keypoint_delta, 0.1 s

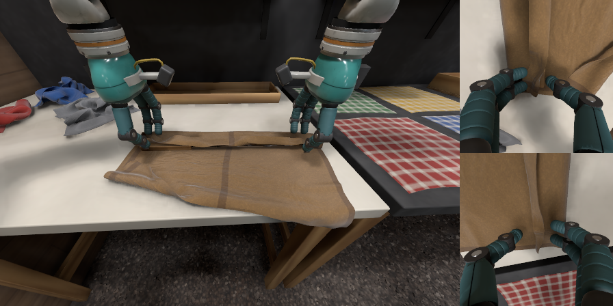R 153 176 265, -1 99 10, 5 -10 99, 40, tips 0 -29 145, 12 28 146, -12 28 147. L -170 176 269, 0 99 11, -2 11 -99, 26, tips 0 22 146, 12 -21 146, -12 -21 146. Base. Head -3 40. Camera 213, 0 64 77, 100 0 0

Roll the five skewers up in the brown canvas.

R500497501500500494500500503t500500500i500501501m500500500 L500497500500500500500500500t500500500i500500500m500500500 B500500500 E501499
